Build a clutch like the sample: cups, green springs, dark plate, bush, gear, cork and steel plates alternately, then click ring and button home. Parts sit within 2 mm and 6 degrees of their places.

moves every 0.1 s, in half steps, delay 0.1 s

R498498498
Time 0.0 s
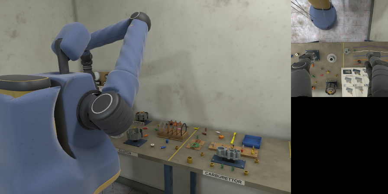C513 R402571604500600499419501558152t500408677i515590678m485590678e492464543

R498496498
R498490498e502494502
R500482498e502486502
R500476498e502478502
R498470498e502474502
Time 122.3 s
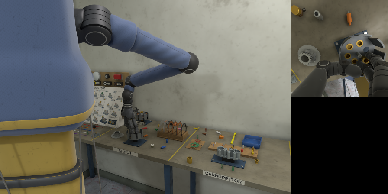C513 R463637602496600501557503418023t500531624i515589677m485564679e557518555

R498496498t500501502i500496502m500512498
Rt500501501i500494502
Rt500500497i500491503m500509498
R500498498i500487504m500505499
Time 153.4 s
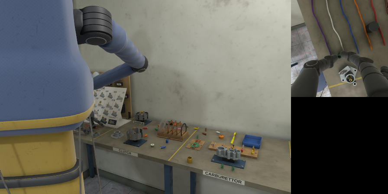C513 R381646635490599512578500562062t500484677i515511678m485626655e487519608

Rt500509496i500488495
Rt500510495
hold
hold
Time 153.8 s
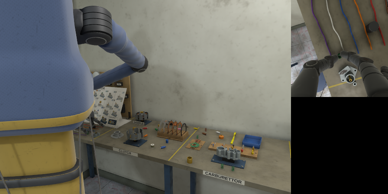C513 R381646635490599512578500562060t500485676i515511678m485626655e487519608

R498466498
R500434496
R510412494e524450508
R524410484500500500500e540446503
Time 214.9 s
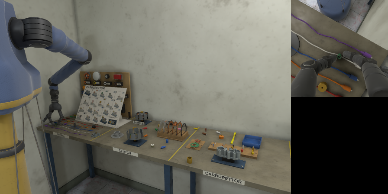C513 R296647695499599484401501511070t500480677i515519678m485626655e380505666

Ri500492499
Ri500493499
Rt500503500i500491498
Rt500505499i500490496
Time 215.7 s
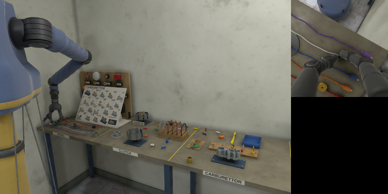C513 R296647695499599484401501511061t500485677i515510678m485626655e380505666

hold
hold
R498464498
R500430496e518460506
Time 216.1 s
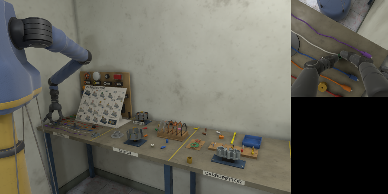C513 R296646694499599484401501511060t500486677i515511678m485626655e380505666

R512410490e534442507
R530410481
R557438465498502500500
R581470451496504500500
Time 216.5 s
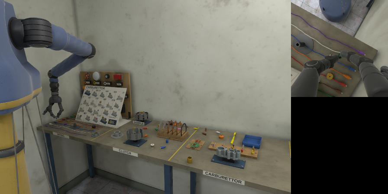C513 R301628692499599485401500511060t500486677i515511678m485626655e388494667

R593490444494504500500e594494474
R595492444496504498500e591490472
R595492444496504498500e591490468
R593492444494504498500e593492462
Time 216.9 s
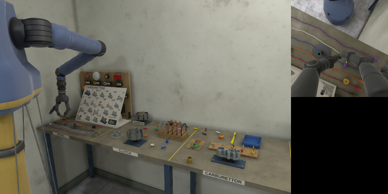C513 R321626680498599483401501514060t500486677i515511678m485626655e409490662

R593492444e589492460
R591492444496504498500e587492456
R593492444496506498500e587492452
R593492444496504500500e583490449
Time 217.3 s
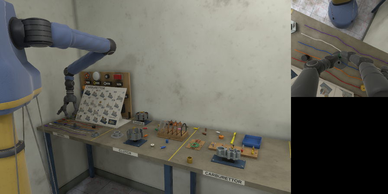C513 R342624668498598481402502518060t500486677i515511678m485626655e430488653

R593492444496504500500
R591490446496504498500
R593490444496504498500
R593490446496504498500e575486435
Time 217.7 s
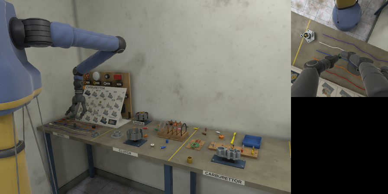C513 R363623657498598479402502520060t500486677i515511678m485626655e449486641

R593490444496504498500e571484433
R591490444496502498500e571488427
R593492444496504498500e571488421
R595492444496504498500
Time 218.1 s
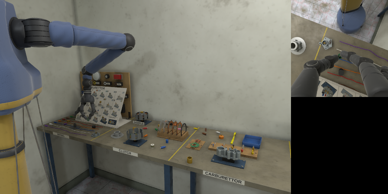C513 R384621645498597477403503523060t500486677i515511678m485626655e466483625

R593490444496504500500
R591490446496504498500
R593490444496504498500e556484411
R591490444496504498500
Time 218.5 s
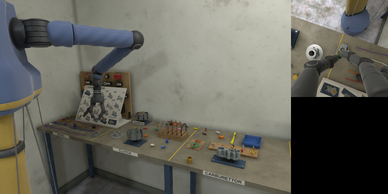C513 R405620633497597474404504526060t500486677i515511678m485626655e481480606

R593492444496504498500
R593492444496504498500
R593490444496504498500
R593490444
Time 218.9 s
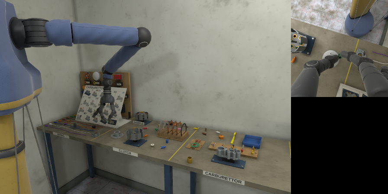C513 R426618621497596472404505529060t500486677i515511678m485626655e492478585

R593490442496504498500
R593490444496504498500
R593490444496504498500
R593492444
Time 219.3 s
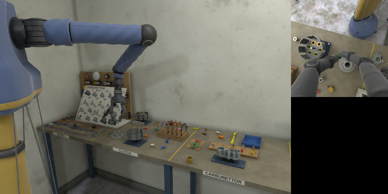C513 R447616609496595470405506532060t500486677i515511678m485626655e499476562

R591492444498504498500
R591492444496504498500
R587506448496504498500
R575524455e501502462
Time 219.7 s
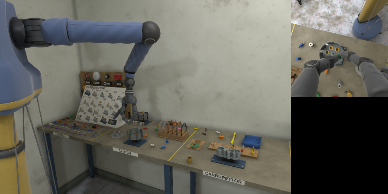C513 R467616598495595468406507534060t500486677i515511678m485626655e502475543

R544542473e498508496
R514546490500500496500
R500528498
R498508498
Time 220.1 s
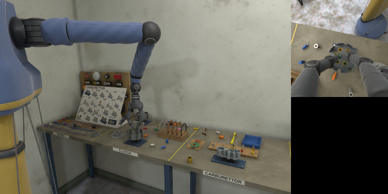C513 R476625593496594467407509535060t500486677i515511678m485626655e502476540

R496498496500500500500
R496496496
R498496498
hold
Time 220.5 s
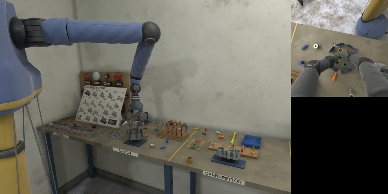C513 R476625593496594467407509535060t500486677i515511678m485626655e502476541

hold
R498496500
hold
hold
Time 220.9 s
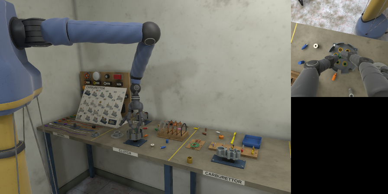C513 R476625593496594467407509535060t500486677i515511678m485626655e502476541

hold
R492504484
R489510470
R491518472
R494522484
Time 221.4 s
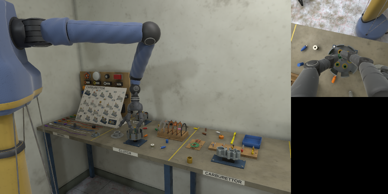C513 R475627590496594467407509535060t500486677i515511678m485626655e503476540

R496524492
R498524498
R498518498
R498510498
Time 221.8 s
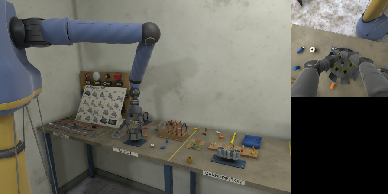C513 R474632588496594467407509535060t500486677i515511678m485626655e502476543

R498504496
R498502496
R498502498
R498502500
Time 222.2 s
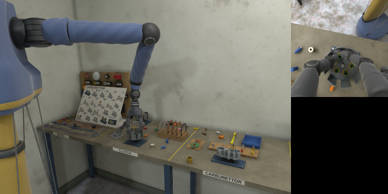C513 R474635588496594467407509535060t500486677i515511678m485626655e502476544

R498502500
R498500500
R498500498
R498502498
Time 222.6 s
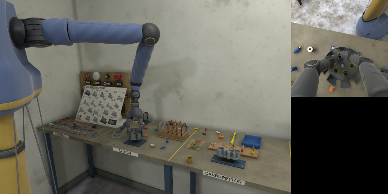C513 R474636588496594467407509535060t500486677i515511678m485626655e502477545

hold
hold
hold
hold
hold
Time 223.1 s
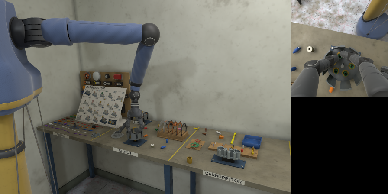C513 R474636588496594467407509535060t500486677i515511678m485626655e502477546

R498496496
hold
hold
hold
Rt500492499i500505499
